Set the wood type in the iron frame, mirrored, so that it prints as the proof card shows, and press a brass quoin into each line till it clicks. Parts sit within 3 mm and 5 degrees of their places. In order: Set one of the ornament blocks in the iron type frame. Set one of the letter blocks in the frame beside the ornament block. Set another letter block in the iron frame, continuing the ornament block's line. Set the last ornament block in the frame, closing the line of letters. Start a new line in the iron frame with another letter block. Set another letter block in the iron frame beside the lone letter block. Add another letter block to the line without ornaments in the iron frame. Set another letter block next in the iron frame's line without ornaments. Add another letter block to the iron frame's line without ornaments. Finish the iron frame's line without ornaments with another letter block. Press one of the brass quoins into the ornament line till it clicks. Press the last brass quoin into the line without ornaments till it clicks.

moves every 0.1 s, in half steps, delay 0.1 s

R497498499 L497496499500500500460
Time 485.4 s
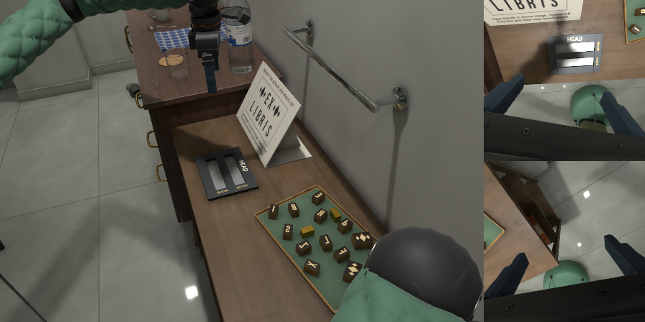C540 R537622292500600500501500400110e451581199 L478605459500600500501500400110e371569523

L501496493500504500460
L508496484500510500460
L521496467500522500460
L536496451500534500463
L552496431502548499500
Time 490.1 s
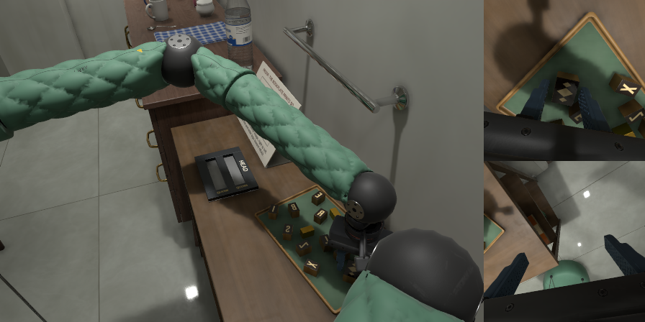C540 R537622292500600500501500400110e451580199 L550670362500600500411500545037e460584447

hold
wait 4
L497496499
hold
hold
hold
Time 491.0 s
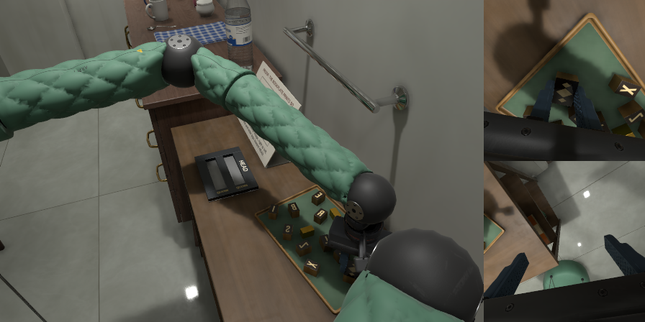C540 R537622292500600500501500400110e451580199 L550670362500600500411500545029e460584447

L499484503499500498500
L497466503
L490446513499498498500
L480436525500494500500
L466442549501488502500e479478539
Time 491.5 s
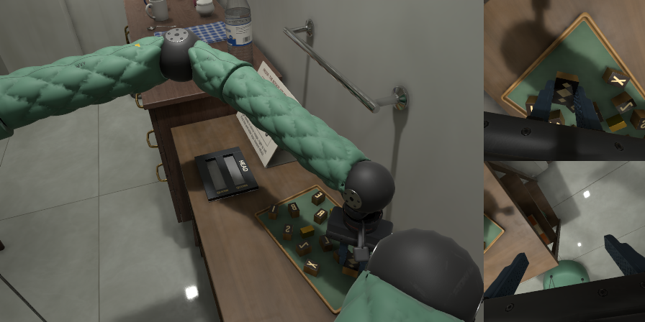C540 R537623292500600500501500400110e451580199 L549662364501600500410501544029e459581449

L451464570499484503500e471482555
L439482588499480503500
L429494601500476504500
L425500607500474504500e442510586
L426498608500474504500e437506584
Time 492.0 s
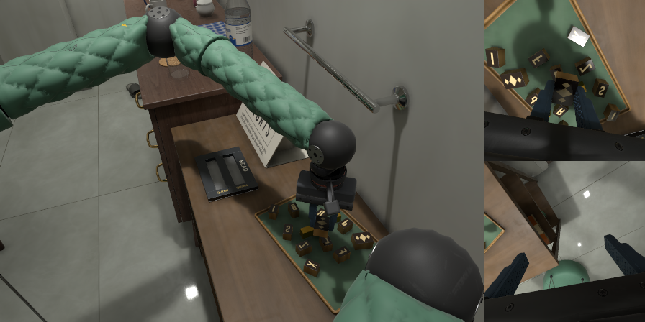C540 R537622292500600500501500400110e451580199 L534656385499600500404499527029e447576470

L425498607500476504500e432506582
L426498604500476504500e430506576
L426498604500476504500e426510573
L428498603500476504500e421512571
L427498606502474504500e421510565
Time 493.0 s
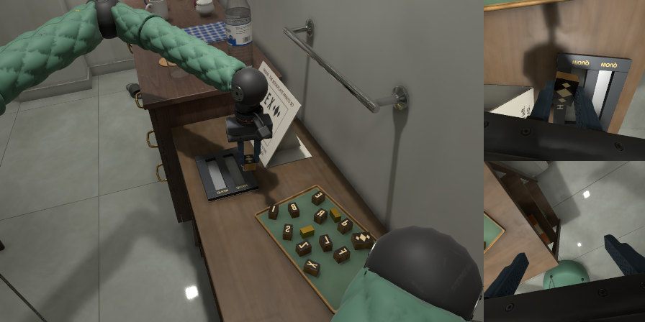C540 R537622292500600500501500400110e451580199 L497656440494600497402494483029e398578513

L441498583502484504500
L453500565502490504500e448510521
L469510541502494504500e472504511
L481520523
L491522510
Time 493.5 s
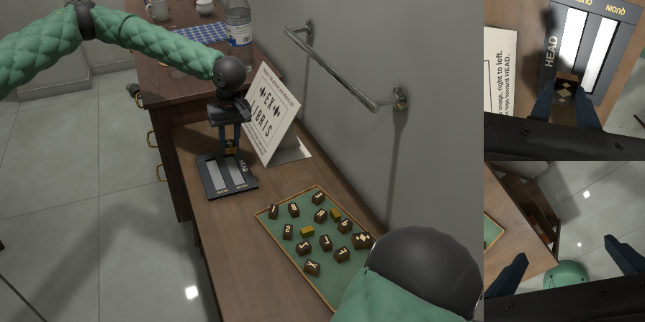C540 R537622292500600500501500400110e451580199 L483658460492600497405491470029e378582522

L497516503
L499508498
hold
hold
L497496499
hold
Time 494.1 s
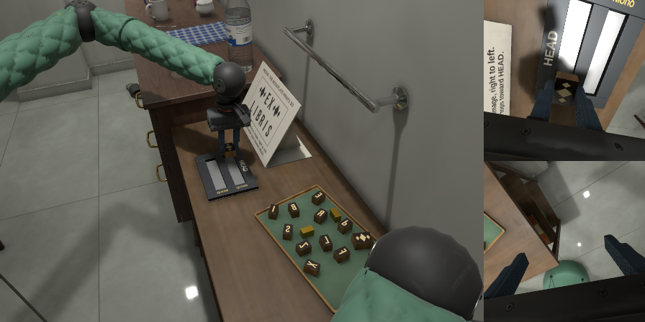C540 R537622292500600500501500400110e451580199 L482662461491600497405491470029e377583523

hold
L498496496
hold
L498496496
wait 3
L497500499
L497506497
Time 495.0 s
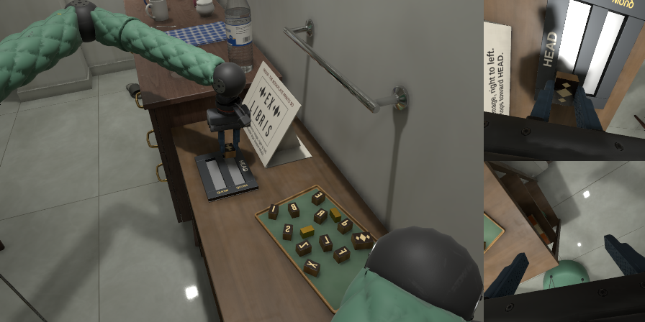C540 R537622292500600500501500400110e451580199 L482662461491600497405491470029e377583522

L497508497
L497508499
L498510501
L498512501
L498510501
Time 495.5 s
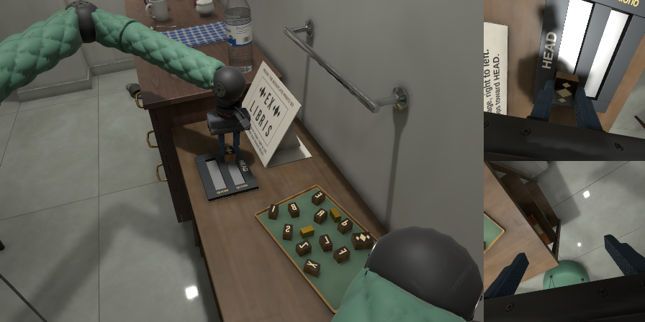C540 R537622292500600500501500400110e451580199 L482665461491600497405491470029e377584522

L498506501
L500502500
L503500501501500497500
L501502502502500495500
L498504501503500490500
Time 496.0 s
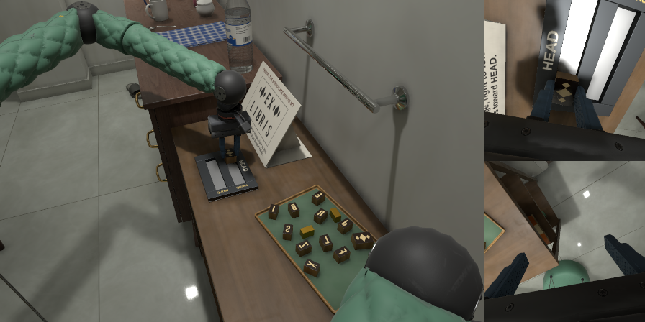C540 R537622292500600500501500400110e451580199 L482668461492600497405491470029e378585522

L496506502504500488500
L496506502504500488500
L496504502
L496500502501500497500
hold
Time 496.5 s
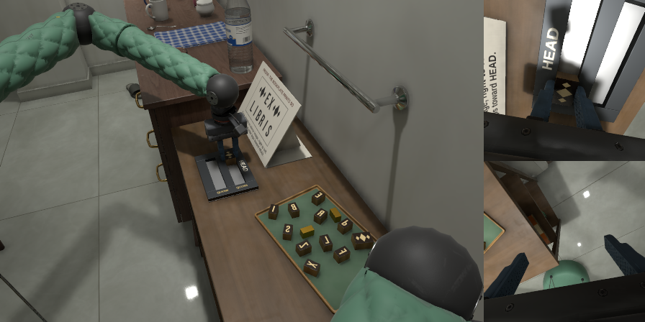C540 R537622292500600500501500400110e451580199 L482670462500600500405500470029e374586523

hold
L497496499500500500514
hold
hold
hold
L499494498
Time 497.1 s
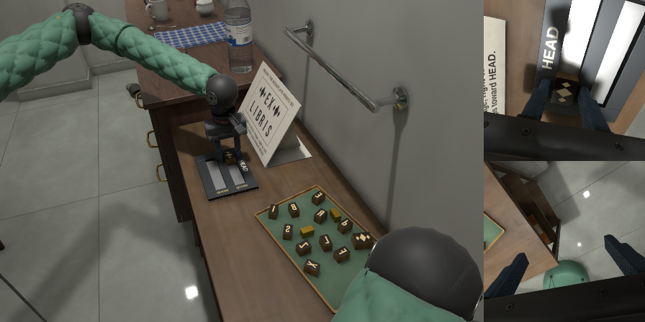C540 R537622292500600500501500400110e451580199 L481670462500600500405500470042e374586524

L498482496
L501466493500496500500
L510446477500482500500
L520436455502468499500e546480485
L536452425500448500500e577474473
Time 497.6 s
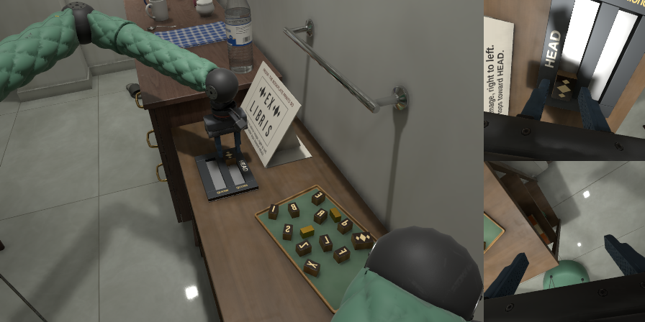C540 R537622292500600500501500400110e451580199 L482664460500600499406500465043e375585523

L547476403500432500500
L556490388500420500500
L555494382500416500500
L558496377500412500500e625486431
L558496379500410500500e622482424
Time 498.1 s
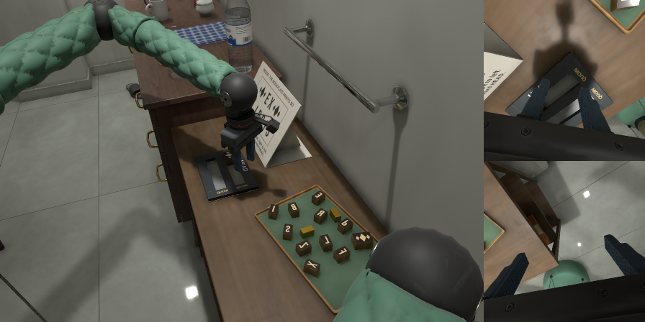C540 R537623292500600500501500400110e451580199 L495657435500600500446500416043e398580513

L559494376499410498500e616488420
L558496379499412498500e610500416
L557496381497412499500e604502412
L558496379497410499500e601498404
L558496379499414498500e598502397
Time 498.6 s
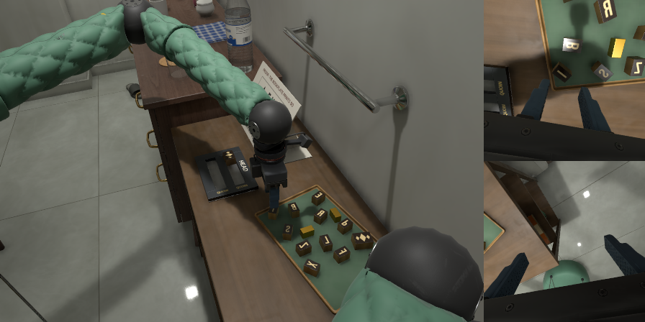C540 R537622292500600500501500400110e451580199 L512657402500600500526500403043e427576493

L558494377499416498500e595502390
L552496390499432498500e578506401
L544496408499450498500e565510411
L532504435499468498500e547514431
L520512459500484500500e533520450
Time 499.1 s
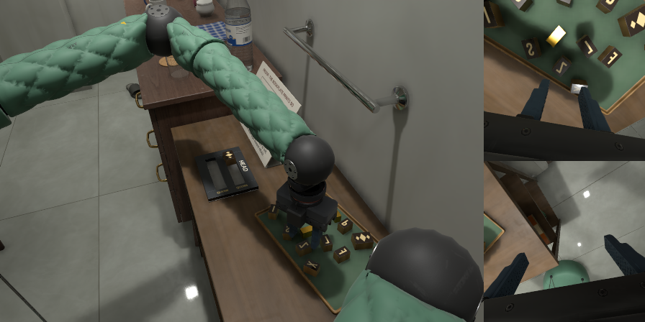C540 R537622292500600500501500400110e451580199 L527657372500600500581500441043e448575468

L509518481e521520467
L501518493
L498510501499500498500
hold
hold
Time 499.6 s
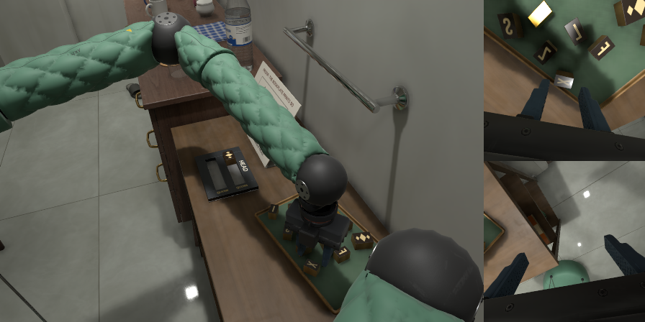C540 R537622292500600500501500400110e451580199 L530662366500600500585500447043e452577462

hold
R498498501
L499498503
L498498505
hold
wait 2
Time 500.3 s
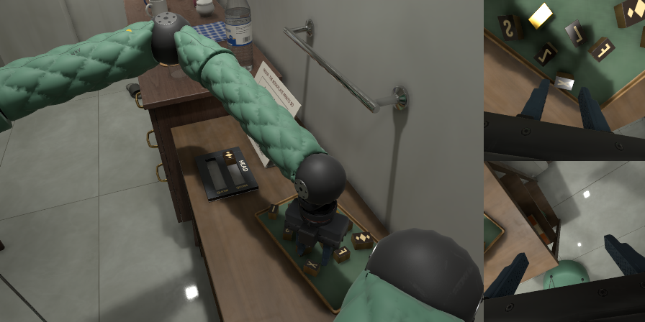C540 R537623292500600500501500400110e451580199 L530662367500600500585500447043e452577463

L498506501
L498514501
L498524501
L500524500
L498522501
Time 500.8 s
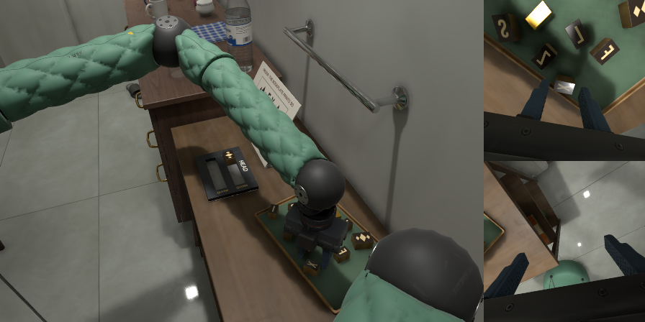C540 R537623292500600500501500400110e451580199 L530666367500600500585500447043e452579462

L497518499
L498510501
L498504501500498500472
hold
hold
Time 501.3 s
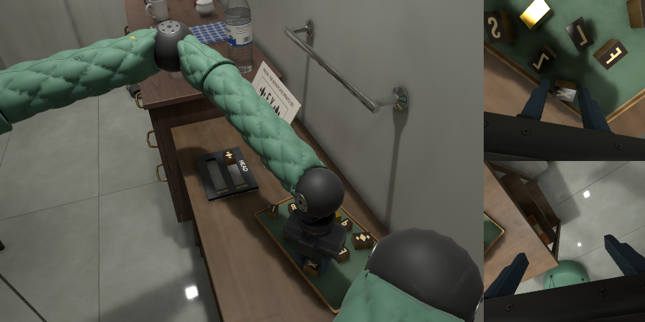C540 R537623292500600500501500400110e451580199 L530670367500600500585500448042e452581462

hold
hold
hold
L498484501
L497468503500502500500
L492446512500510500500e497484503
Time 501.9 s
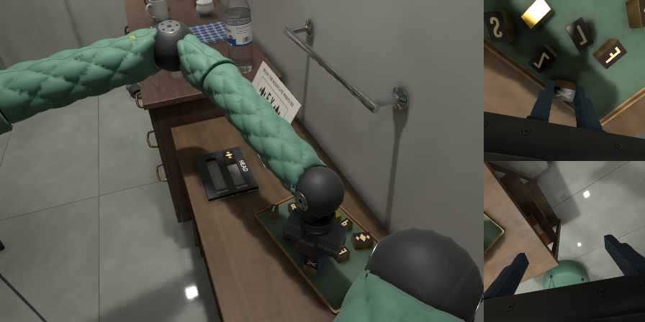C540 R537623292500600500501500400110e451580199 L530668367500600500585500448029e452581462

L485434526500520500500e489476515
L473444546498538501500e476484536
L465466566499554503500e465496551
L455484585499568503500e455510564
L448494599499580503500e445514572
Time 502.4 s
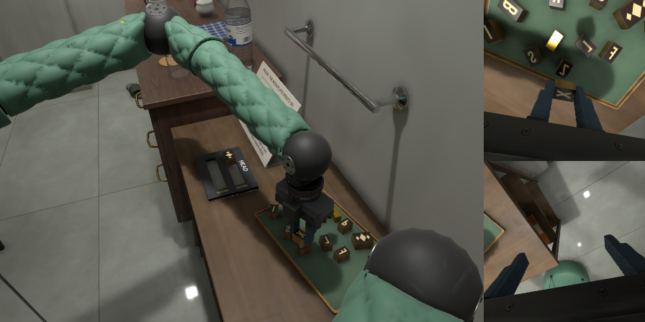C540 R537622292500600500501500400110e451580199 L524656378500600499563500422029e445575472

L443498603497584503500e441518572
L445496603497584503500e437516569
L444498605497586503500e434514566
L445498603497586503500e431512563
L443498603496586502500e429518559
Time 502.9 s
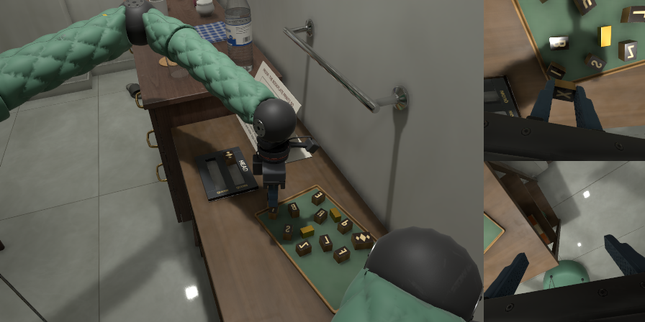C540 R537622292500600500501500400110e451580199 L509656406496600498490498401029e426577494

L443496603496586502500e426514556
L446496600496584502500
L445496603496584502500
L445498598496578502500
L446498596496570502500e427512539
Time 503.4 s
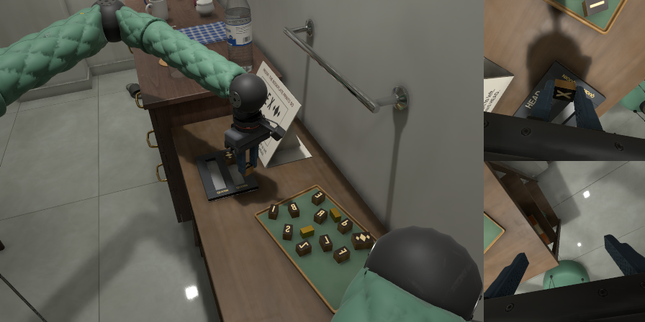C540 R537622292500600500501500400110e451580199 L494656434494600497422493437029e401580512

L454500584496554502500e437506530
L464502565496536502500
L477516540499520503500
L487526521
L492530507500502500500
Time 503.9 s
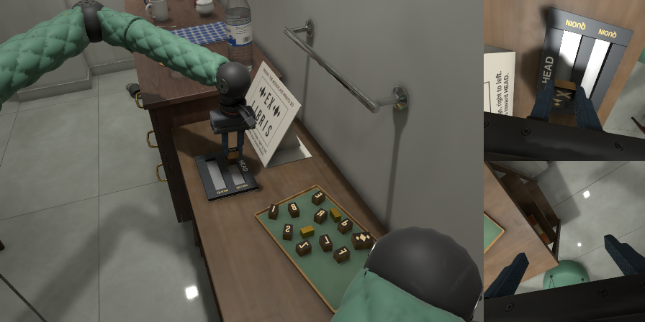C540 R537622292500600500501500400110e451580199 L485659452491600497405491471029e384583520

L496520502
L499508498
hold
hold
hold
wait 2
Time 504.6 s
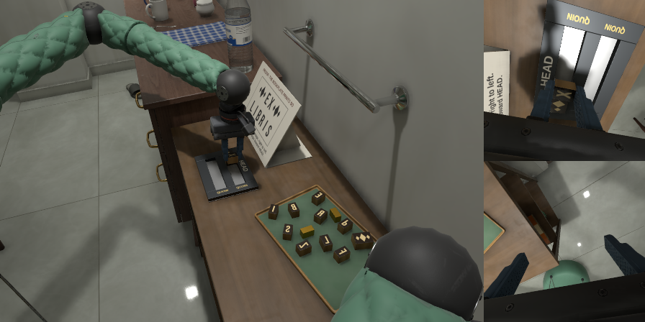C540 R537622292500600500501500400110e451580199 L485663453491600497405491471029e383585520

L498494496
hold
L498496496
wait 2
L496502500
L494508502502500499500
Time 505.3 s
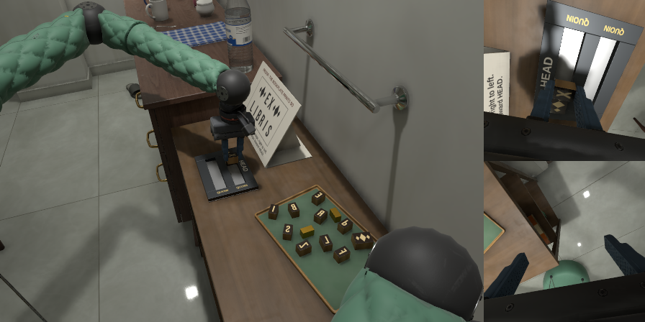C540 R537622292500600500501500400110e451580199 L485663453491600497405491471029e383584520

L494510502
L496510502
L498508501
L500506500
L502502499
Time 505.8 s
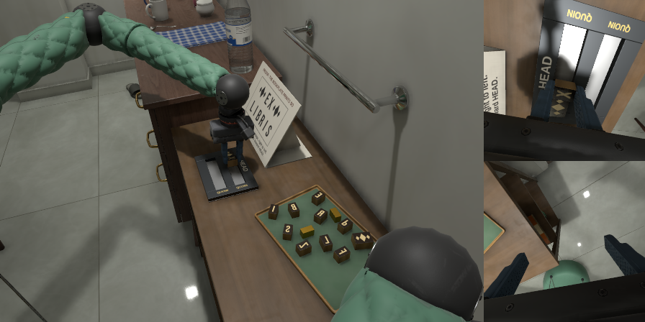C540 R537622292500600500501500400110e451580199 L484666453492600497405491471029e383585520

L502500499
L500502500502500495500
L496506502503500490500
L494508502504500488500
L494506502504500490500
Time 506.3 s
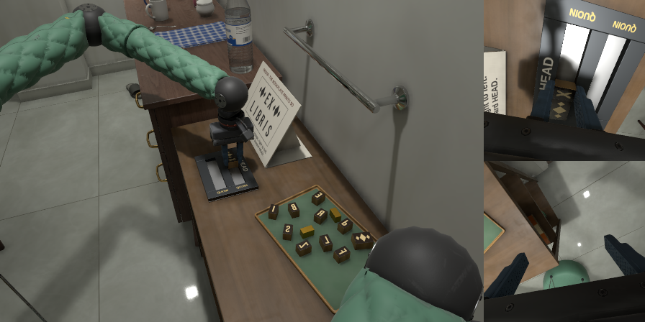C540 R537622292500600500501500400110e451580199 L484668454495600498405495471029e382586521

L496502502
L496500502
hold
hold
hold
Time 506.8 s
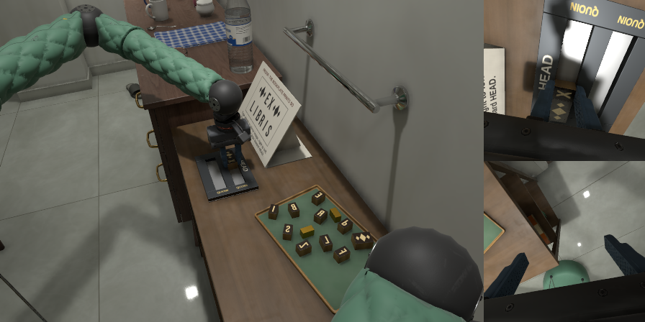C540 R537622292500600500501500400110e451580199 L484670454499600500404500471029e380587522

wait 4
L497496499500500500514
hold
hold
hold
L499490498
L499478498
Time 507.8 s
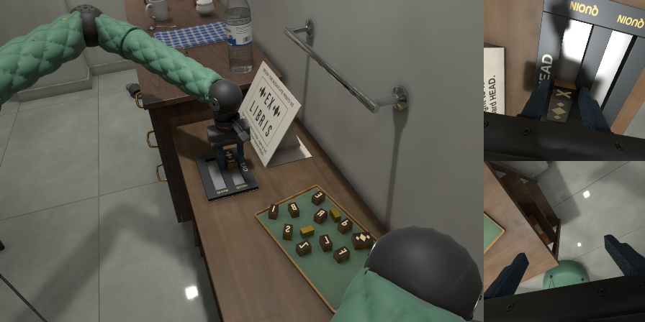C540 R537622292500600500501500400110e451580199 L484670455499600500404499471043e380587522

L508460493499498498500e519488492
L521442483497494499500e527480491
L544442469495488498500e547484483
L563462454492484497500e572488470
L584478442490480496500e588492462
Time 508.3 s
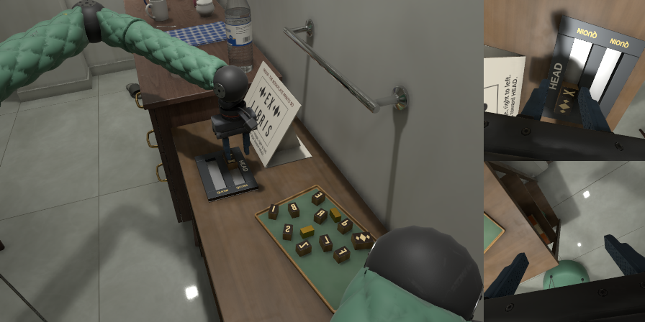C540 R537622292500600500501500400110e451579199 L491659450501600497406500465043e383583520

L596488435489478494500e598496453
L603494430488476492500e600500448
L601496430487476490500e596504445
L603494430487476490500
L601496430487476490500
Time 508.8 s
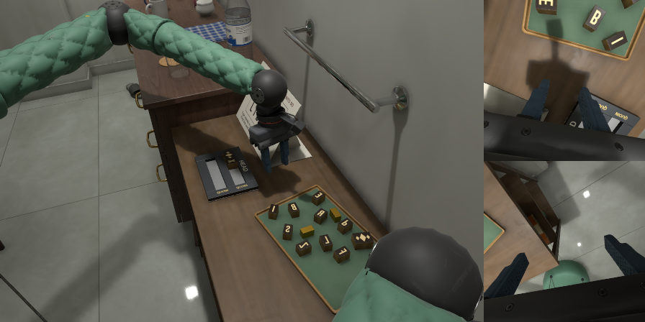C540 R537622292500600500501500400110e451580199 L518657432508599487416500446043e406582509

L595498435490480491500
L581498445493486494500e575508441
L559500460498490496500
L539508473
L518516486
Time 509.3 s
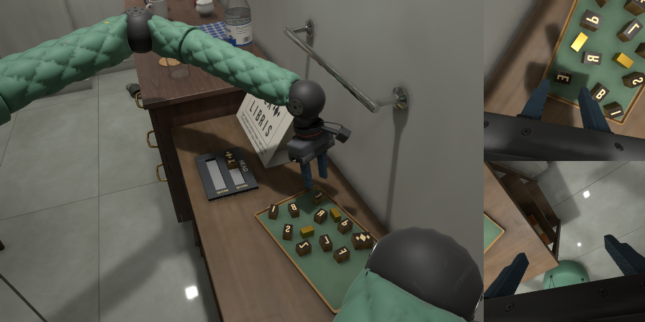C540 R537623292500600500501500400110e451580199 L540658418515597483425500434043e424583496

L505516496499500498500
L499512498
hold
L499498498
hold
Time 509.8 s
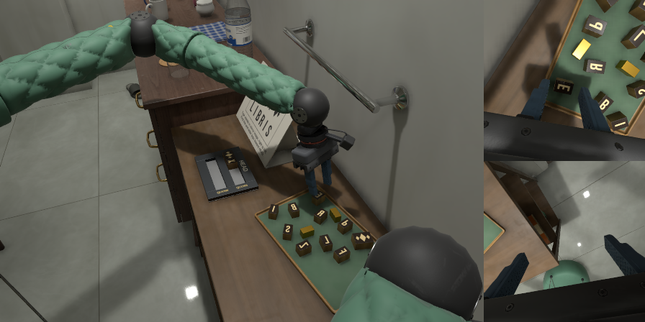C540 R537622292500600500501500400110e451580199 L541662417515597482425500434043e427585494

hold
L497504497500502500500
L497514497
L498522496499502498500
L498524496499502498500
L497520497
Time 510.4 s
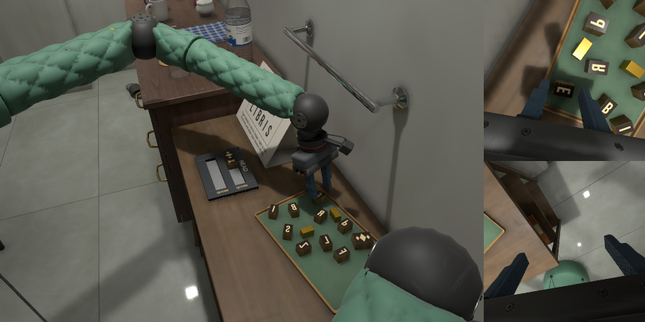C540 R537622292500600500501500400110e451580199 L541665417516597482424500435043e427587494

L497516499e516508487
L499508498e515506485
L499502498500500500472
hold
L497496499
